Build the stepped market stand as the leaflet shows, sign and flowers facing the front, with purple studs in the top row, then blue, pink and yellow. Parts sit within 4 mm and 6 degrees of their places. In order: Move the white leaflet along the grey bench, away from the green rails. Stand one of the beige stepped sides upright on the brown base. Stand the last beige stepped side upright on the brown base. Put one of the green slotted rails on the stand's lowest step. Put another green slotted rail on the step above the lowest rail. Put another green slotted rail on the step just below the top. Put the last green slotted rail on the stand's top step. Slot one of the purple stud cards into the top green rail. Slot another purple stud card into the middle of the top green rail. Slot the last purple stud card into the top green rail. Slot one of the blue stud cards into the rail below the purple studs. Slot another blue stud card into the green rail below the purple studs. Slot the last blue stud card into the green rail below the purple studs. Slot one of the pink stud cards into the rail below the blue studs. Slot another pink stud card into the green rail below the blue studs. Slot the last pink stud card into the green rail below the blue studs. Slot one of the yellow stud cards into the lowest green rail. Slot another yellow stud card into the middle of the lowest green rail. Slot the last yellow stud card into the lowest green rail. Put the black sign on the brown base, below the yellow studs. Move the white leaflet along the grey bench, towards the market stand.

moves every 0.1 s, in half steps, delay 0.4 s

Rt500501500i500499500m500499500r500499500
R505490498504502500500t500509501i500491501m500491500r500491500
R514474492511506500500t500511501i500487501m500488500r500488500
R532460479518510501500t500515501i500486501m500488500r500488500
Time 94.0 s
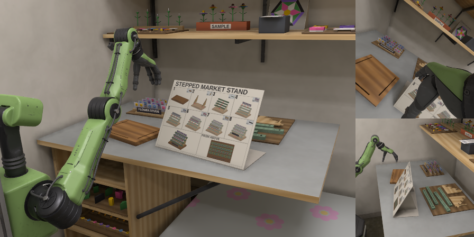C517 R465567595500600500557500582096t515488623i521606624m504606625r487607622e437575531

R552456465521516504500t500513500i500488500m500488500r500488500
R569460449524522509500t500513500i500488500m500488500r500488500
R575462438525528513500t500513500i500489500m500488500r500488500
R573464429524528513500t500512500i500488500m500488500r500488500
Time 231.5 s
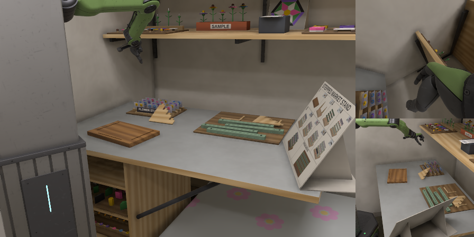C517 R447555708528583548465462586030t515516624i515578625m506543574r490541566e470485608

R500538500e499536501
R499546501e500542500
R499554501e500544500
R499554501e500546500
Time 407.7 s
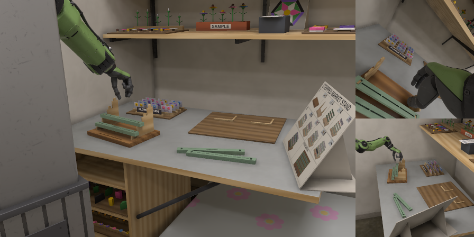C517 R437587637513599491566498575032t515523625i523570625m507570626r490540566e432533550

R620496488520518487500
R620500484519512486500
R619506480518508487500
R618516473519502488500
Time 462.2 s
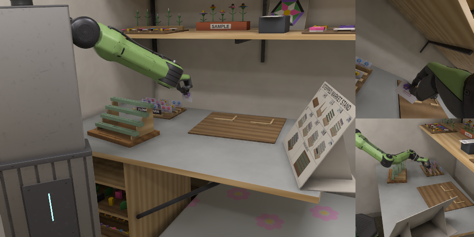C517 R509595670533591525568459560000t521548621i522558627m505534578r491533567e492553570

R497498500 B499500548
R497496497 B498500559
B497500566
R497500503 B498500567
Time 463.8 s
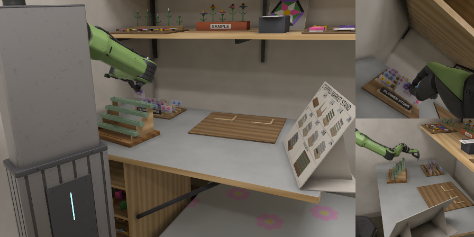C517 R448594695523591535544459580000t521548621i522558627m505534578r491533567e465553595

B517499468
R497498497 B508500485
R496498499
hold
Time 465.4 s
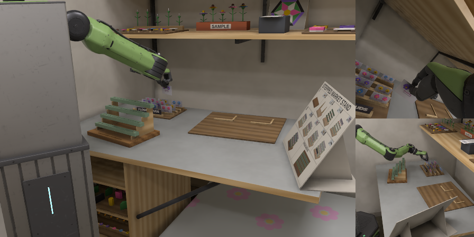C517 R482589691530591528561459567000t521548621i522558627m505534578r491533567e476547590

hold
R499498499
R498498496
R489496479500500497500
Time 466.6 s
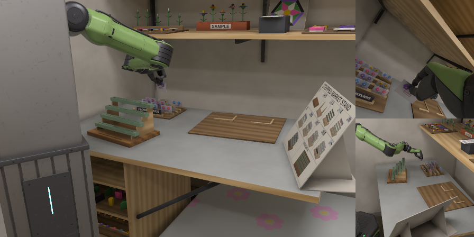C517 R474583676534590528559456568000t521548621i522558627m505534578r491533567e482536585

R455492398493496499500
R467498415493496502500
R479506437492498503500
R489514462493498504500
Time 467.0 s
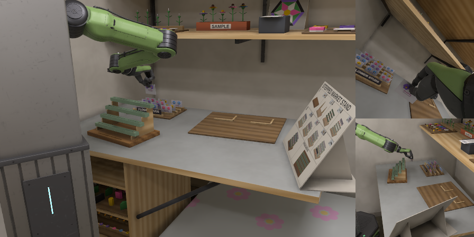C517 R462581654537589526556456571000t521548621i522558627m505534578r491533567e488526582

R495518482495498506500
R498514493
hold
hold
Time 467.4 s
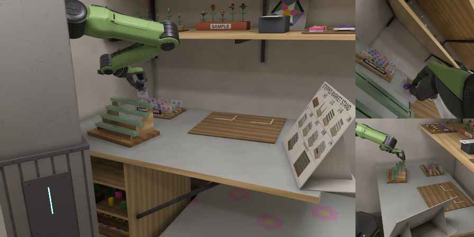C517 R456581638535591524554460574000t521548621i522558627m505534578r491533567e490519583

hold
R501504501497500500500
R503508503
R501508501
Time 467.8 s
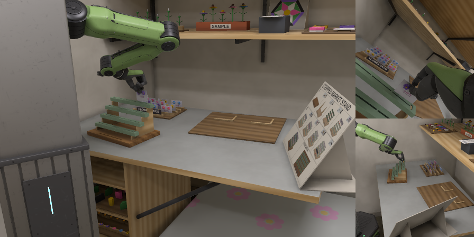C517 R456583636533592522554462575000t521548621i522558627m505534578r491533567e490519582

R500506500499500501500
R497506500
R497504500499500501500
R497502503
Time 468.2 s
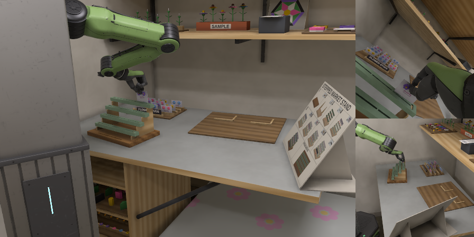C517 R456584637533592521554463576000t521548621i522558627m505534578r491533567e490521581

R497502503499500501500
R500504500503500503500
R503504497507500507500
R507504498509500505500
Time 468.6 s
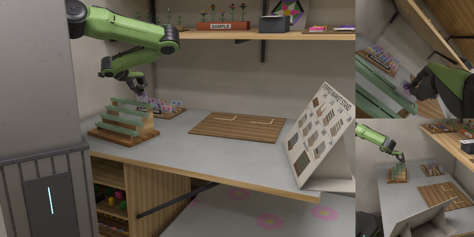C517 R456585637532592520554464576000t521548621i522558627m505534578r491533567e490522580

R508504500507500504500
hold
hold
hold
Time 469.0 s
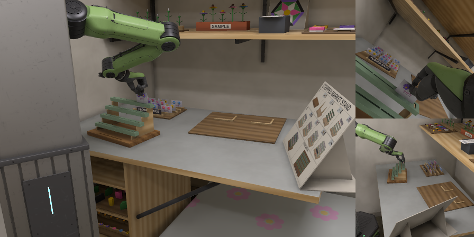C517 R456586637529593523556464575000t521548621i522558627m505534578r491533567e490519581

hold
hold
R499502501
R500510500e500506503
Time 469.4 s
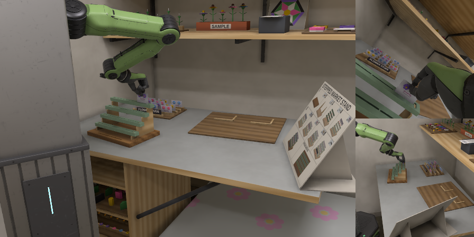C517 R457586637528592526556463574000t521548621i522558627m505534578r491533567e490514585

R500514500e499510504
R500510500e500510503
hold
Rt500497502i499499499
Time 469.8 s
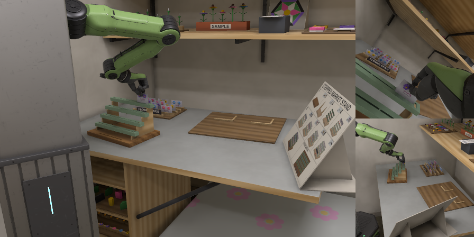C517 R457587637528593525556463574000t521548621i522558627m505534578r491533567e490514585

Rt499495502i499500499
Rt499494503i499501500
Rt502488504i500499499
Rt504480505i500496499
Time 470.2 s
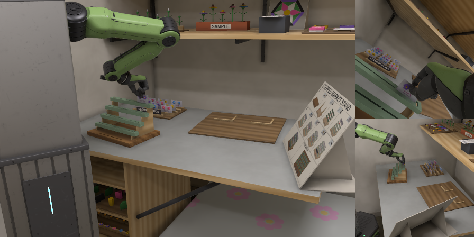C517 R457589637528592526556463574000t521548621i522559627m505534578r491533567e490516585

Rt505477504i500497499
Rt500495501
Rt497507498
Rt496512497
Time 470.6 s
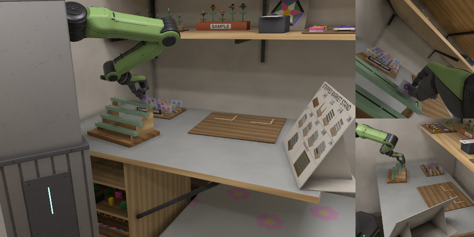C517 R457589637528593525556463574000t522539625i521559626m505534578r491533567e490516585

Rt497508498
Rt498504499
hold
hold
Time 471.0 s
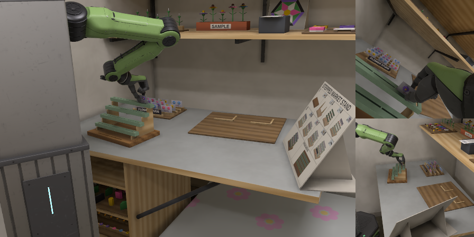C517 R457589637528593525556463574000t522531626i521557625m505534578r491533567e490516585

hold
hold
R496490502501500499500
R494482503503502497500
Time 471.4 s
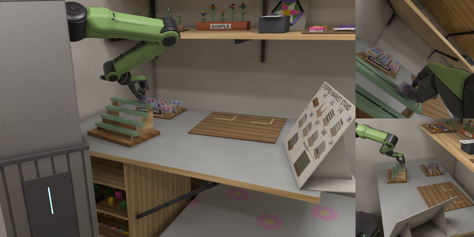C517 R457589637528593525556463574000t520537625i521557625m505534578r491533567e490516585

R499484507504502496500
R505490510
R506494508501502496500
R504496507
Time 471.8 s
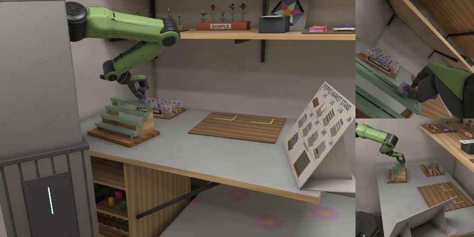C517 R457587637529592526556462574000t520537625i521557625m505534578r491533567e490516586

R503498503501500499500
hold
R497502497499500501500
R494504495
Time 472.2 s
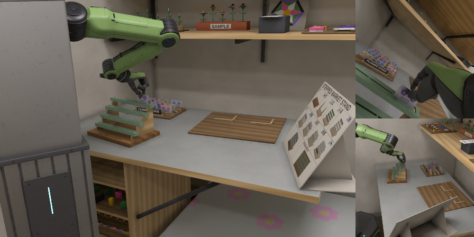C517 R458585639532591527556459572000t520537625i521557625m505534578r491533567e490516585

R496504493500498503500
R496504493
R496502496499500501500
R496500496
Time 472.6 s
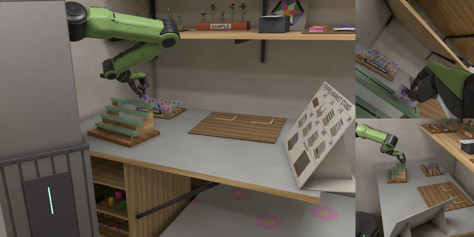C517 R457586639531591527556460572000t520537625i521557625m505534578r491533567e490516585

hold
R499498499
R497494500501500499500
R497488500503500497500
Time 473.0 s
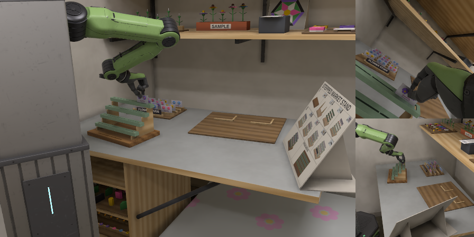C517 R457586638530592526556461573000t520537625i521557625m505534578r491533567e490516586

R496480496503502494500
R496474496503504494500
R500472511505504494500
R508474535507504493500
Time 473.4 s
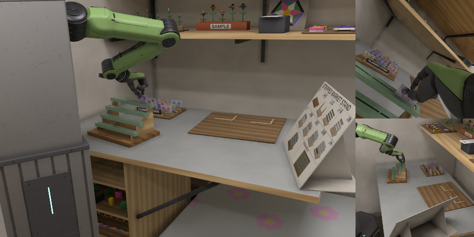C517 R456585637530591527556460573000t520537625i521557625m505534578r491533567e490516585

R519482564507506493500
R531490587507506496500
R542496602506506497500
R551496610504506501500
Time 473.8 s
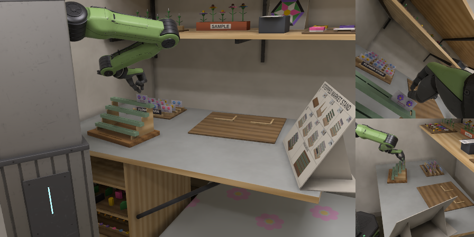C517 R456580639535589529556455570000t520537625i521557625m505534578r491533567e489517586

R558498611506506503500
R562498610504504504500
R565500609503502506500
R565504609500500508500
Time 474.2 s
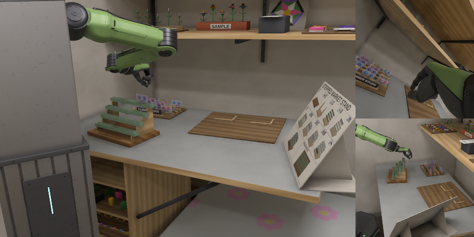C517 R464578659538587530558452566000t520537625i521557625m505534578r491533567e488525584

R563512608499498510500
R552520606498494511500
R532526601499488513500
R506530596499484513500
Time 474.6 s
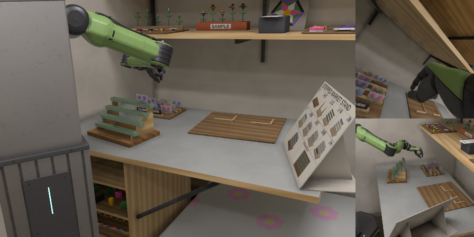C517 R477578683536589529562454563000t520537625i521557625m505534578r491533567e482537587

R477532593499478513500
R450528590500474511500
R433518575502476507500
R431508559502478504500
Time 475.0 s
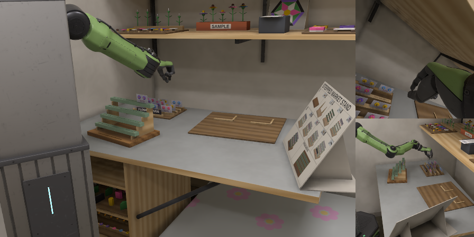C517 R485584706525593528563462568000t520537625i521557625m505534578r491533567e467547599

R445502542503482503500
R460498526503488503500
R478500512501494501500
hold
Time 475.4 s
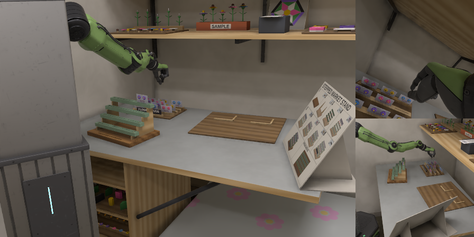C517 R473589724513594530553468579000t520537625i521557625m505534578r491533567e448545615

hold
hold
R500502500
R500514500e500516500
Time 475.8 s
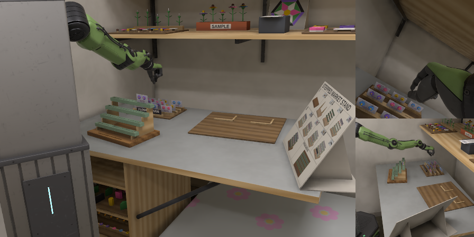C517 R466590729509594532547467582000t520537625i521557625m505534578r491533567e440541621

R500528500e501534499
R500542500e500542500
R500552500e496538504
R499550501e496538504
R499544501e499542501
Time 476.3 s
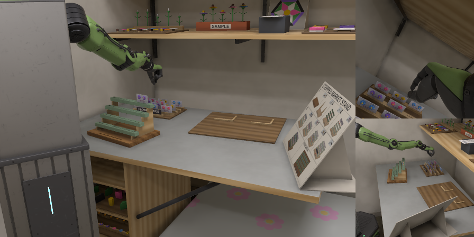C517 R466592729509594532547467582000t520537625i521557625m505534578r491533567e440542621

R500542500e500544500
R500544500e501544499
R500542500e501544499
R499542499e501544499
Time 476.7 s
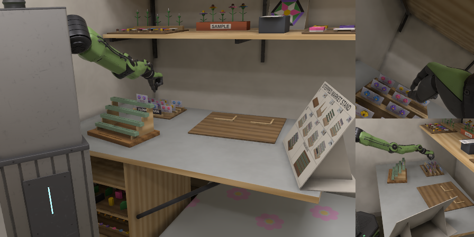C517 R466603729509594532547467582000t520537625i521557625m505534578r491533567e439551621

R499536499e501542499
R500522500e503536497
R500508500e503518500
Re500504500
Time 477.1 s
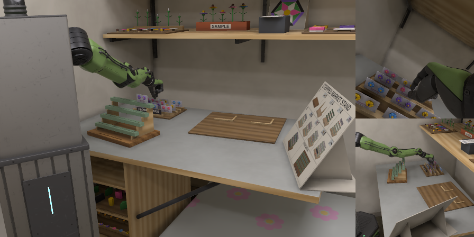C517 R466612729509594532547467582000t520537625i521557625m505534578r491533567e440561621

hold
hold
hold
R499504499
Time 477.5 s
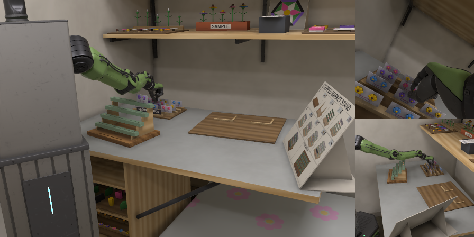C517 R466616729509594532547467582000t520537625i521557625m505534578r491533567e440568621

R498506496
R498510496
R499514499
R499518501500500503500
R500516500
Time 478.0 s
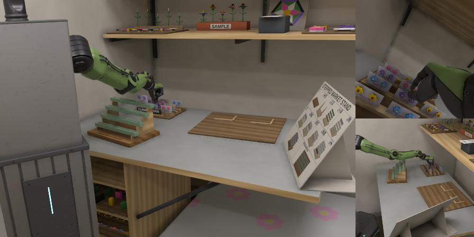C517 R466617729509594532547467582000t520537625i521557625m505534578r491533567e440568621

R499510499
R500506497
hold
hold
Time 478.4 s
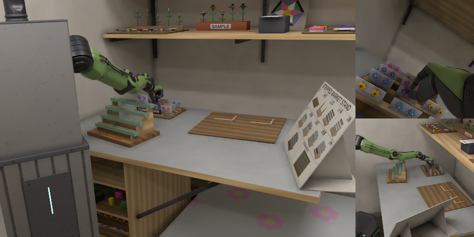C517 R466620729508594532547468582000t520537625i521557625m505534578r491533567e439568621

hold
Rt501509497
hold
hold
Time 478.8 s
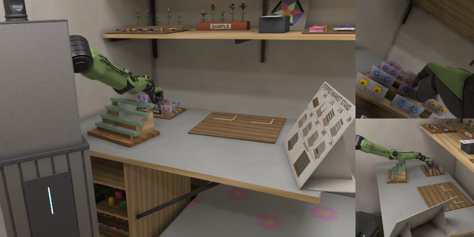C517 R465621728508594532547468582000t520537625i521557625m505534578r491533567e439568621

Rt501506498i501500500
Rt501507498i501499500
Rt501509498i501498500
Rt501509497i500496499
Ri499494499
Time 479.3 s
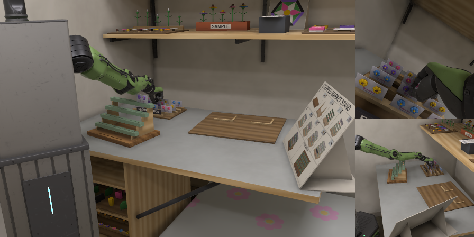C517 R466621728508594532547468582000t521544623i521558625m505534578r491533567e439568621

Rt501506496i499492497
hold
hold
hold
R499498499
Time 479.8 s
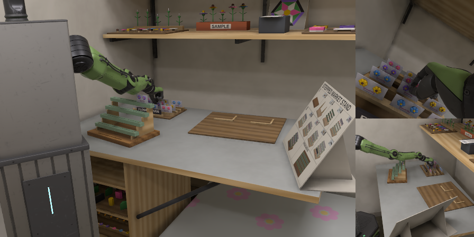C517 R466621728508594532547468582000t521548622i522559626m505534578r491533567e439568621

R499490499e501494499
R500476500e500476500
R500460500e501464499
R499450499e504464496
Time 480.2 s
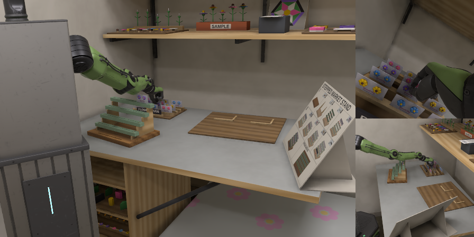C517 R466621728508594532547468582000t521547621i522558626m505534578r491533567e439568621

R500452497e503462497
R501454499e501458499
R500456500e500458500
R497458500e500458500
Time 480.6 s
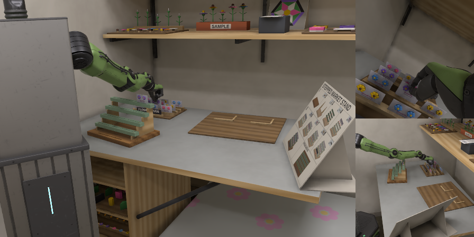C517 R465616729508594532547468582000t521547621i522558626m505534578r491533567e439564621

R499462499e499458501
R500470500e496454504
R500486500e496472504
Re499492501
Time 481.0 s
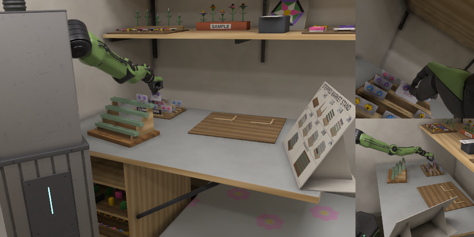C517 R466606728508594532548468582000t521547621i522558626m505534578r491533567e440555621

hold
hold
hold
R493486499501502501500
